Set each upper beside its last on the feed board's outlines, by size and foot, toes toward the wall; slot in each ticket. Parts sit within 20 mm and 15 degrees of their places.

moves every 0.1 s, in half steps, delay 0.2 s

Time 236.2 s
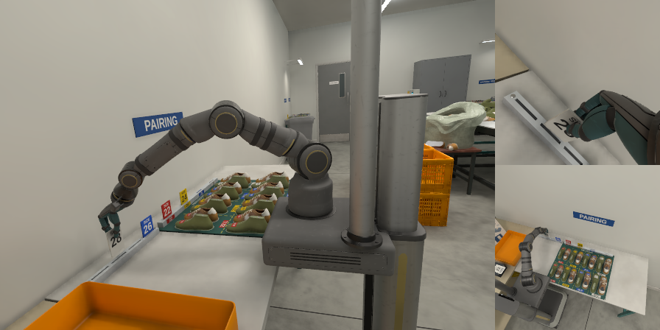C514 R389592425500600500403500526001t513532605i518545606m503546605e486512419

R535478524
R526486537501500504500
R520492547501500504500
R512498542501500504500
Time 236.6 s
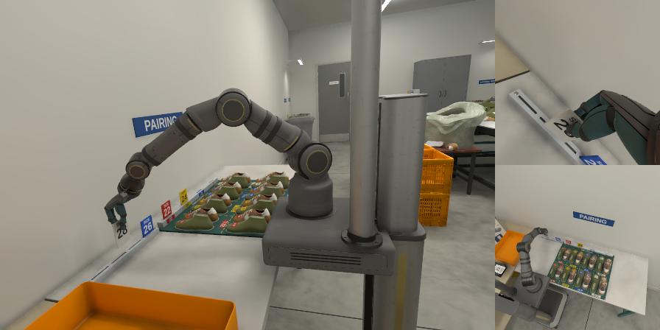C514 R395586426499600500403499526001t513532605i518545606m503546605e491505419

R508498533
R505500519500500502500
hold
hold
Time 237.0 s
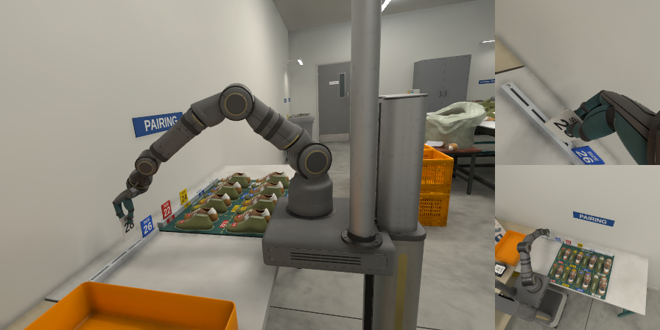C514 R397586433497600501403497526001t513532605i518545606m503546605e493502422

Rt502505498i499497499m500498499
hold
hold
B500499500
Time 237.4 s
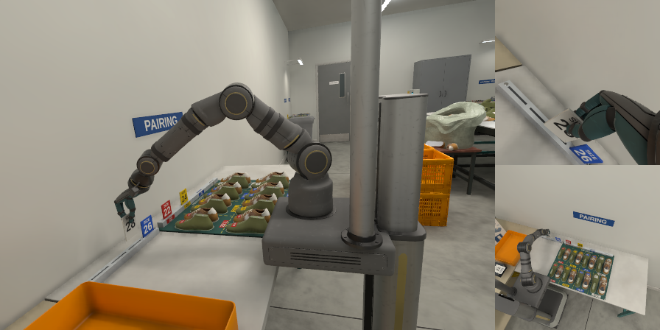C514 R397586434497600501403496526001t513532605i518545606m503546605e494502423

B499494500
B499487500
B498480500
B498474500
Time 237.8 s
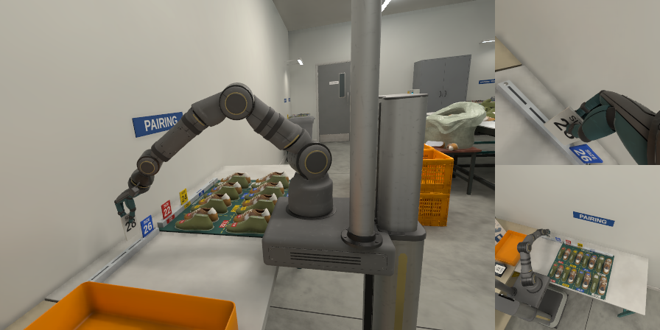C514 R397586434497600501403496526001t514532604i518545606m503546605e494502423

B497467500
B497461500
B496455501
Rt500504499 B496450501
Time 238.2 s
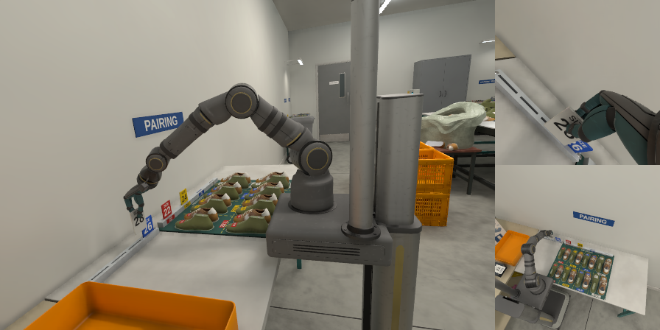C514 R401586444497600501404496526001t514532604i518545606m503546605e497502433

B495445500
B495440500
B495436500
B495433501
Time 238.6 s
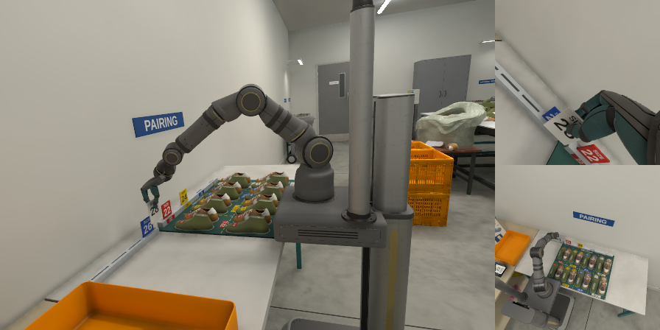C514 R408586463497600501403496526001t513532604i518545606m503546605e504502452

B494430501
B494427500
B493426500
B493425500
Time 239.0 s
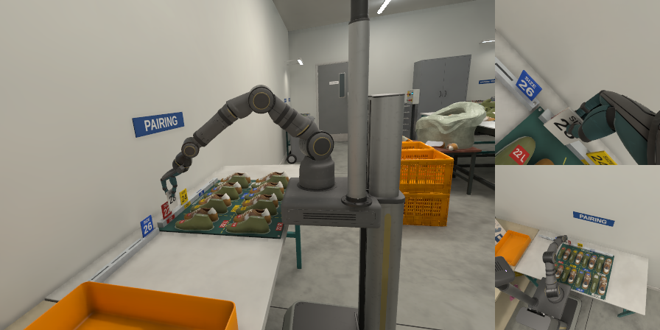C514 R417586489497600501403496526001t513532604i518545606m503546605e514502478

B493424501
B494424501
B494425501
B494426500
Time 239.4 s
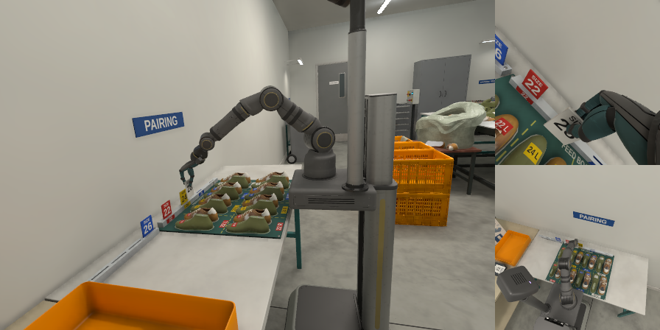C514 R428586518497600501403496526001t513532604i518545606m503546605e524502508

B494428500
B494431500
B494434500
B495438500
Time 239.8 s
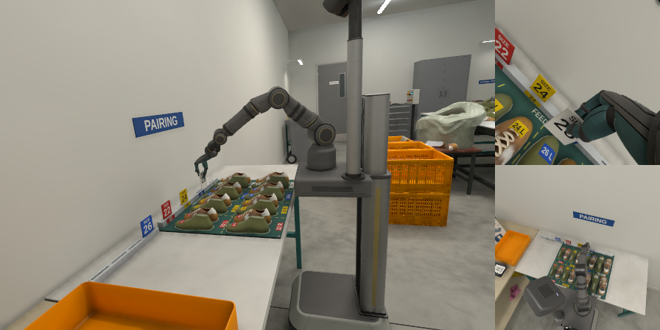C514 R438586548497600501403496526001t513532604i518545606m503546605e535502537

B495442501
R498500500 B496447501
B496452500
B496457500
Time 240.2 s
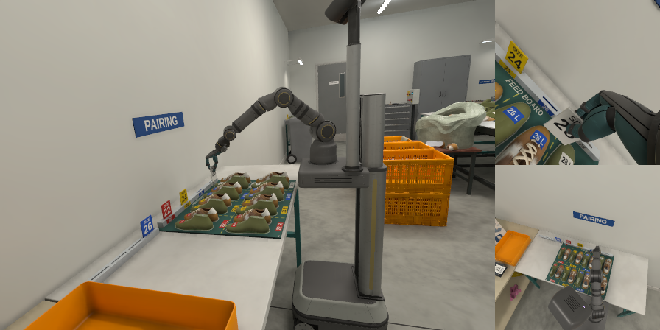C514 R447586573497600501403496525001t513532604i518545606m503546605e544502562

B497463500
B498470500
B498477500
B498483500
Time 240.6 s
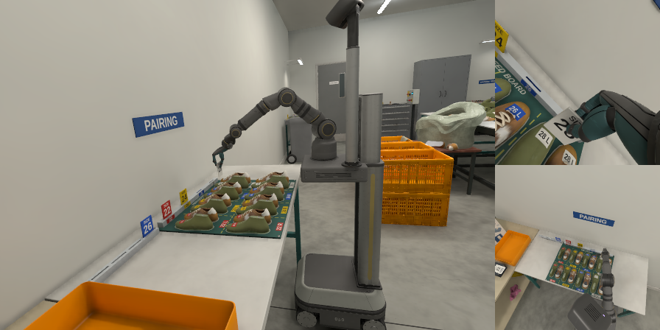C514 R453586590496600501403496525001t513532604i518545606m503546605e550502579

B499490500
hold
hold
hold
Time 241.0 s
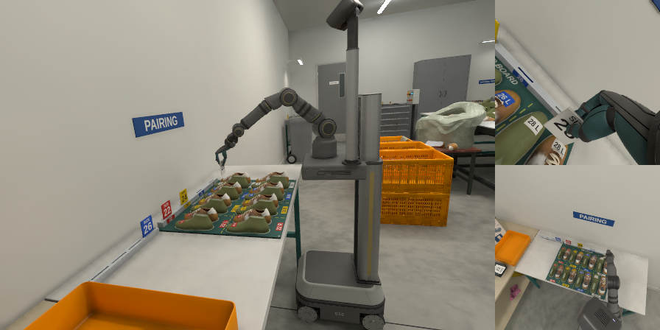C514 R456585597496600501403496525001t513532604i518545606m503546605e552502587

hold
hold
R489502505502500500500
R473506507504500499500
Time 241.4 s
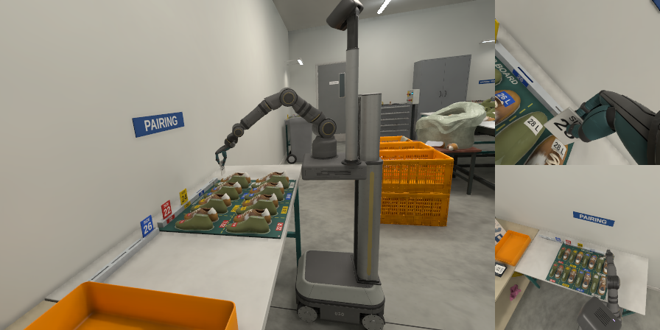C514 R456586597497600501403496525001t513532604i518545606m503546605e552502587

R448514513508500498500
R426520518510500498500
R418522520510500498500
R422522519510500498500
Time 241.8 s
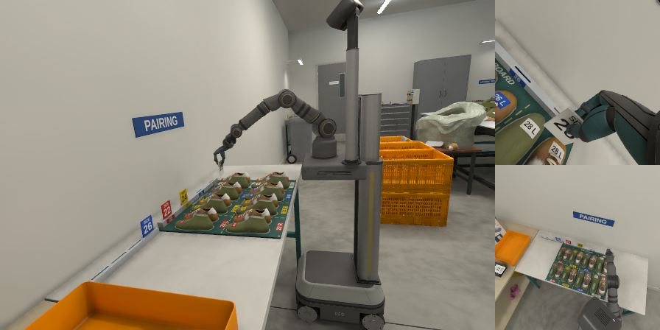C514 R452586598497600503403497525001t513532604i518545606m503546605e549505586

R440520517508500498500
R457520510506500501500
R469522508504500501500
R477522506
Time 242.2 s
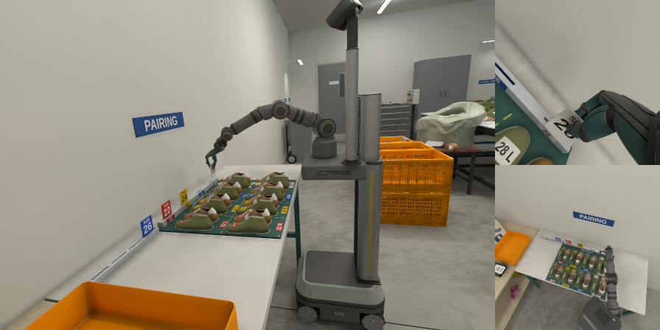C514 R440590601499600508403497525001t513532604i518545606m503546605e541519588

R485516506
hold
hold
hold
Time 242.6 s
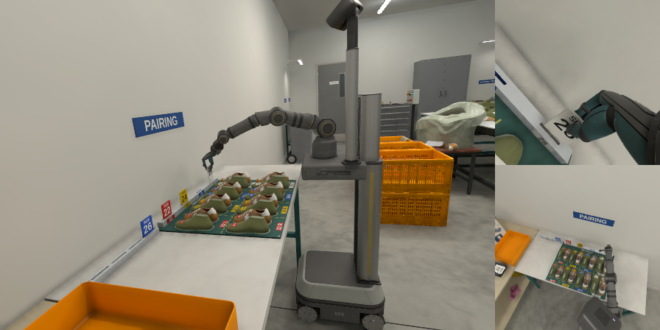C514 R436594602499599510403497525001t513532604i518545606m503546605e538526589

hold
R502500500
R502502500502500500500
R502504500
R502506500
hold
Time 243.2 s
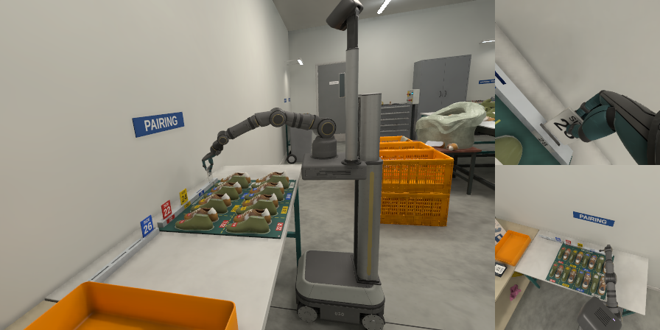C514 R435594602499599510403496525001t513532604i518545606m503546605e537527589

R500504502
R500506502
R500508502
R500510502
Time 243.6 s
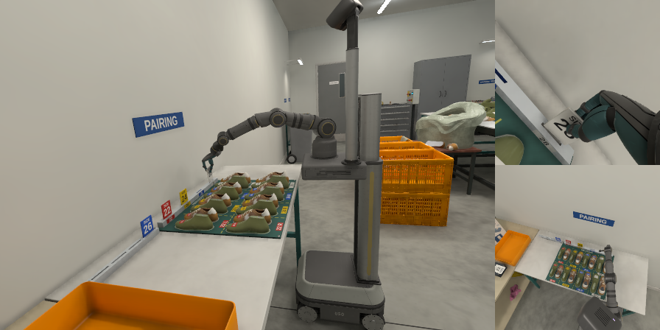C514 R435595602499599511403496525001t513532604i518545606m503546605e537527588

R500510502
hold
hold
hold
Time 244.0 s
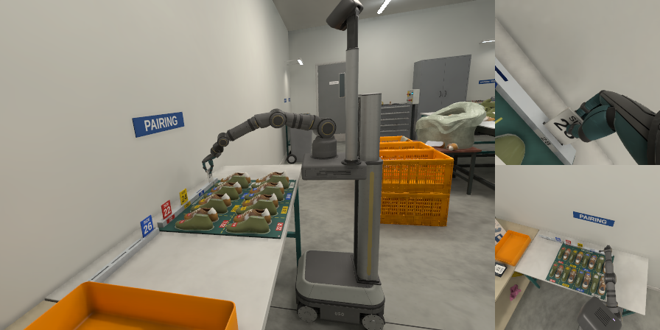C514 R435597602499599511403496525001t513532604i518545606m503546605e537528588

hold
R501498498500500502500
R503498495503500503500
R502498493503502505500
R504498493503502505500
R503502497501502504500
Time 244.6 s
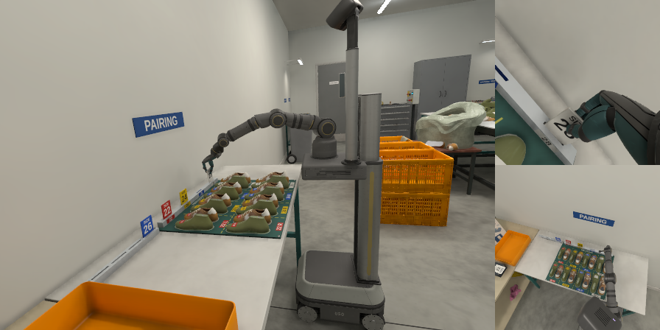C514 R435597601498599511403496525001t513532604i518545606m503546605e537528588

R504506501497502503500
R504510507491500504500
R502514510486500503500
R503516512486500503500
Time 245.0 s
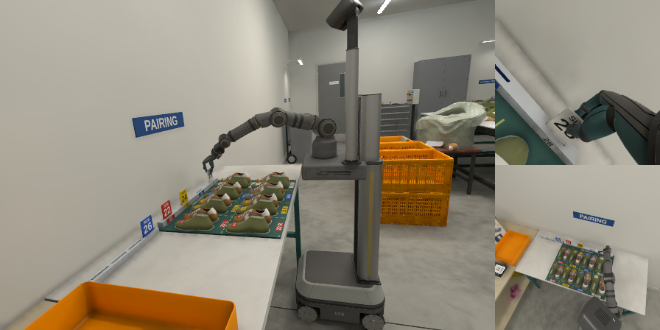C514 R436598601496599512404493526001t513532604i518545606m503546605e538527586

R502514510486500503500
R502512508
R501508506492500502500
R501504504
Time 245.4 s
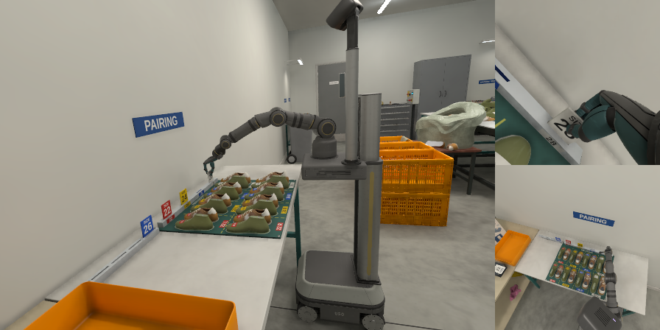C514 R436600602494600505404493527001t513532604i518545606m503546605e538526589

hold
hold
hold
hold
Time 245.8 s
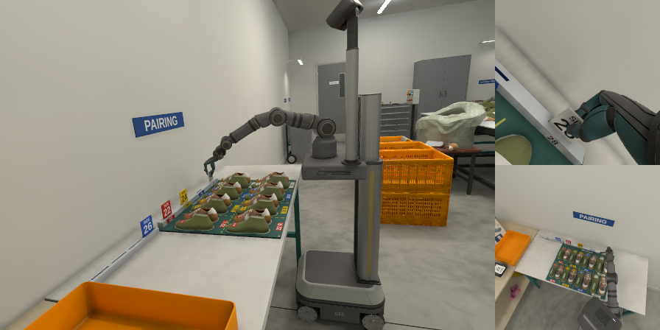C514 R436601602493600502404493527001t513532604i518545606m503546605e538526591

Rt500503499m500499500
Rt500501500i500499500m500499500
Rt500499500i500501500m500501500
Rt500499500i500501500m500502500
Rt500498500i500502500m500503500
Rt500497500i500503500m500503500
Rt500494500i500507500m500506500
Rt500494500i500508500m500506500
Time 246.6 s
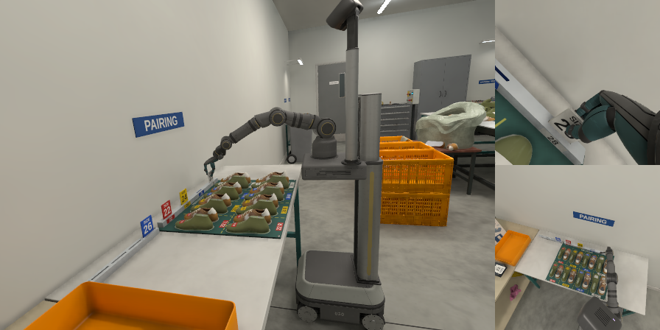C514 R436601602494600502404493527004t513530605i518546606m503548605e538526591

Rm500505500
hold
hold
hold
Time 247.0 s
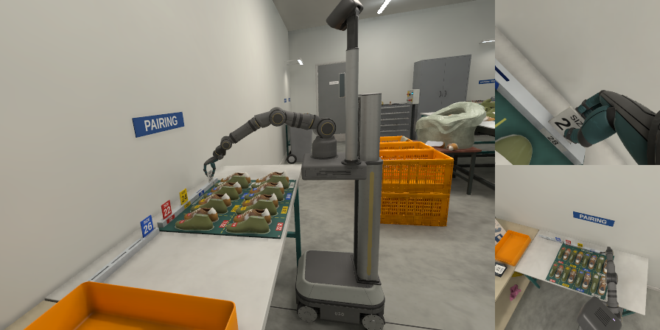C514 R436601602493600502404493527017t512524605i518554606m503554605e538526591

hold
R502490501
R502476500
R503450495
R505430486
R510418467500500498500
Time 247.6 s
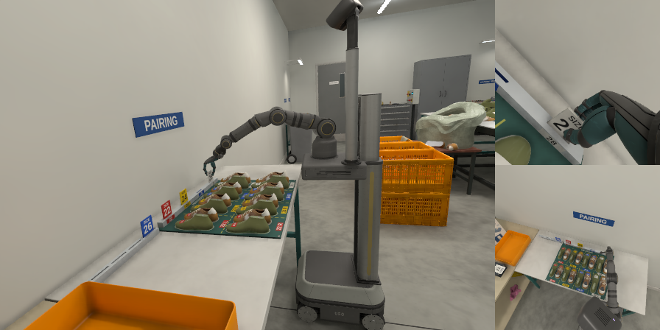C514 R436599602493600502404493527019t513524605i518555606m503555605e538525591

R517424444499498496500
R525444416498498492500
R529470398498498490500
R530496396498498490500
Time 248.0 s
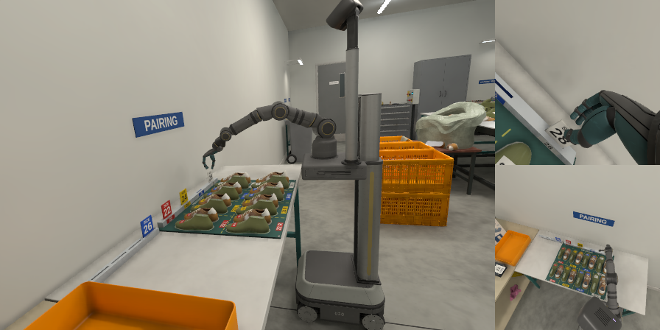C514 R438588596494600502404494526019t513524605i518555606m503555605e541519588

R527514409
R518522438
R512524464
R505518486500500498500
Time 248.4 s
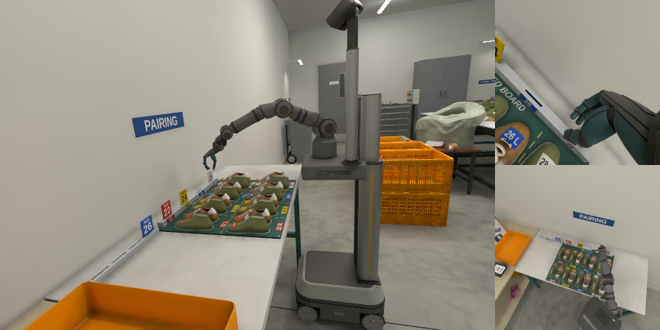C514 R442587580499600501403499525019t513524605i518555606m503555605e543515581

hold
hold
R500500502
hold
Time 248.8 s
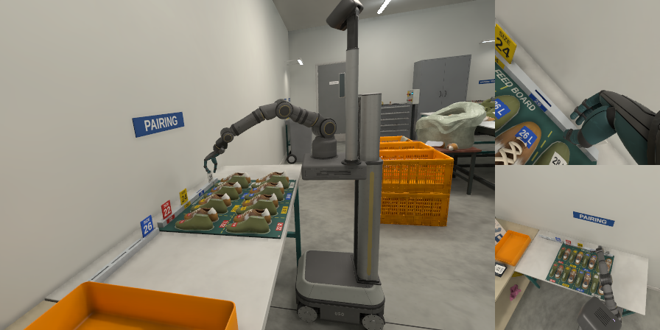C514 R443589577500600501403500525019t513524605i518555606m503555605e544516578

hold
B500502500
B501508500
B502516500
B503525500
B504533500
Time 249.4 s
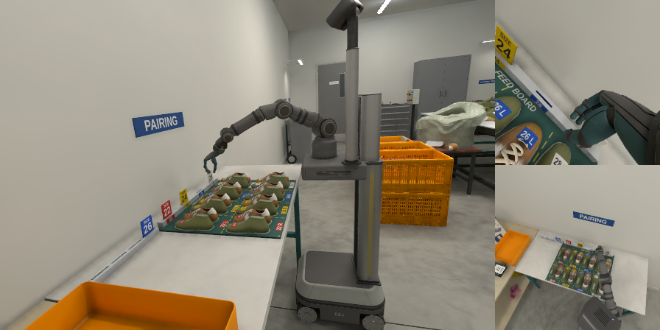C514 R443589576500600500403500525019t513524605i518555606m503555605e543516577

B505541500
B505549500
B506555500
B507560500
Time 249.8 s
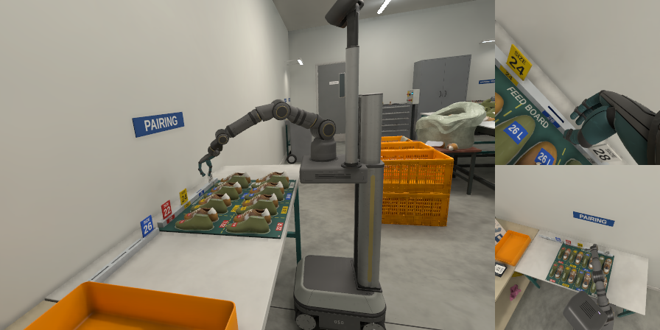C514 R437589562500600500403500525019t513524605i518555606m503555605e538516565

B508565500
B508569500
B508571500
B508573500
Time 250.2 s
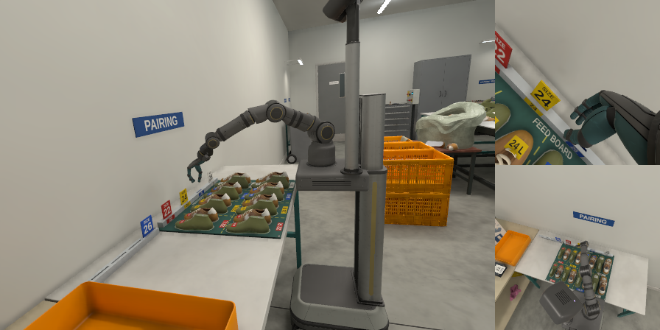C514 R428589538500600500403500525019t513524605i518555606m503555605e529516542

B508573500
B508573500
B508571500
B508568500
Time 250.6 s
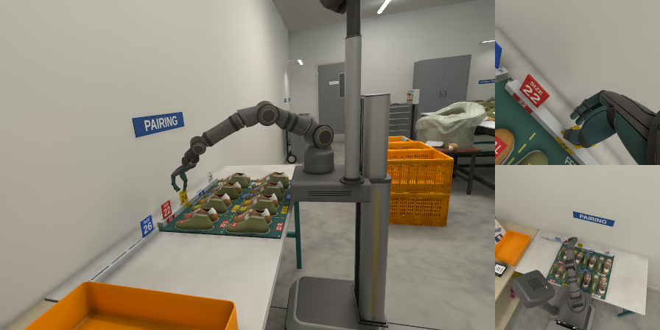C514 R417590509500600501403500525019t513524605i518555606m503555605e519516513

B507564500
B507560500
B506554500
B505548500
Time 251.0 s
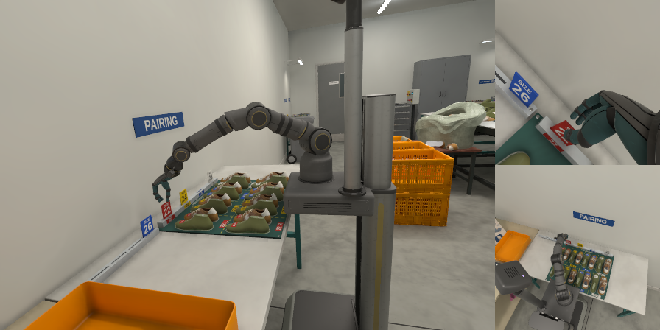C514 R407590482500600501403500525019t513524605i518555606m503555605e508516486

B504540500
B504533500
B503524500
B502516500
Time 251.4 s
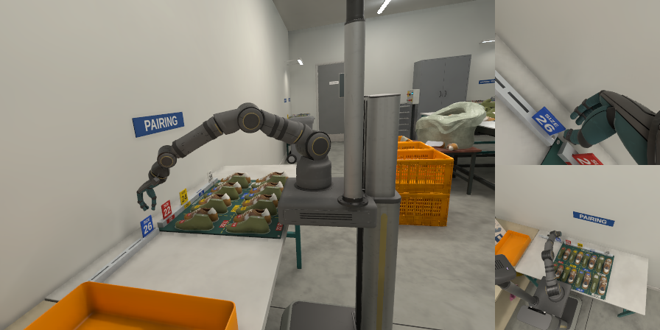C514 R400590464500600501403500525019t513524605i518555606m503555605e501516467

hold
hold
hold
hold
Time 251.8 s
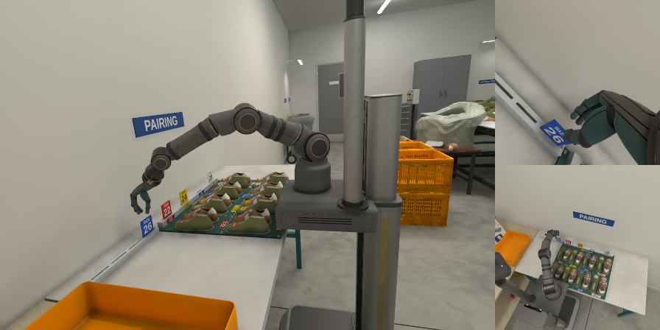C514 R398590459500600501403500525019t513524605i518555606m503555605e498516460

hold
R499504502
R498512507
R498526507
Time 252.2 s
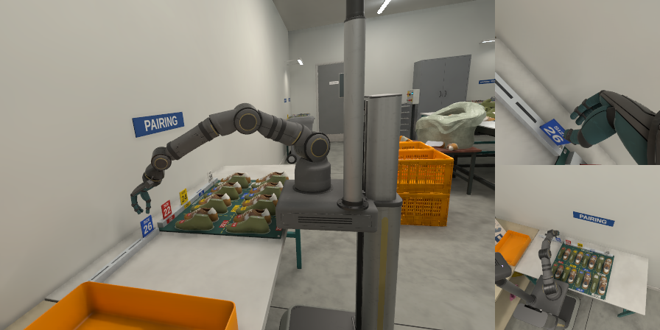C514 R398590459500600501403500525019t513524605i518555606m503555605e498516460

R498540507498502500500
R497548505
R499550504
R500542502500500500500
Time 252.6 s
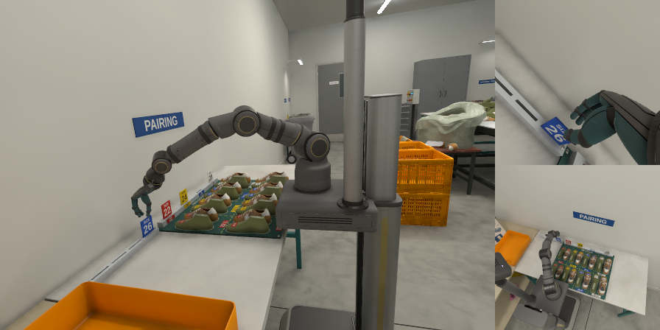C514 R398594460500600500403500526019t513524605i518555606m503555605e497518461

R500534502
R500524500
R500516502
R500508502
